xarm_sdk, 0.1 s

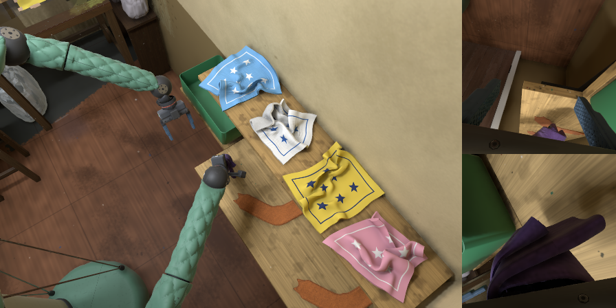R 886 60 854, 43 46 -78, -28 -75 -60, 11. L 818 284 857, -2 -60 -80, 100 -3 0, 95. Base. Camera 624 -424 2079, 23 37 -90, 83 -55 -2
right.set_servo_cartesian([886.2, 60.5, 853.8, -142.5, -11.5, -28.9])
right.set_gripper_position(84)
left.set_servo_cartesian([817.6, 284.0, 856.9, -179.8, 37.0, 88.1])
left.set_gripper_position(736)
base.move(0.0, 0.0, 0.0)

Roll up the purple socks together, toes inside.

right.set_servo_cartesian([886.3, 59.6, 852.5, -146.9, -10.7, -28.6])
right.set_gripper_position(86)
left.set_servo_cartesian([818.3, 283.1, 858.6, -179.9, 39.1, 88.1])
base.move(-0.1, -0.1, 0.0)
